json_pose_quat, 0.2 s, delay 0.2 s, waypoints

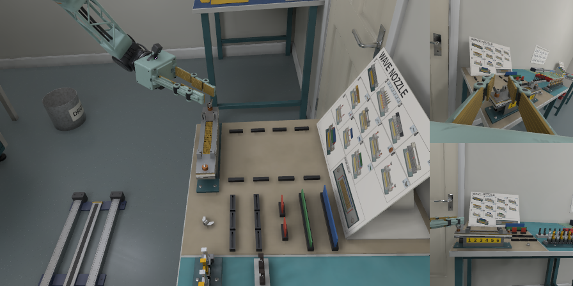R 739 581 137, 80 -59 -10, -59 -81 8, 41. Camera 868 -335 766, -9 73 -67, 100 4 -9
{"arm": {"position": [0.739, 0.581, 0.137], "rotation": [0.236, 0.712, -0.205, 0.629], "gripper": 0.041}}

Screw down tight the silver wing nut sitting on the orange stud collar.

{"arm": {"position": [0.737, 0.580, 0.150], "rotation": [0.316, 0.835, -0.275, 0.357]}}
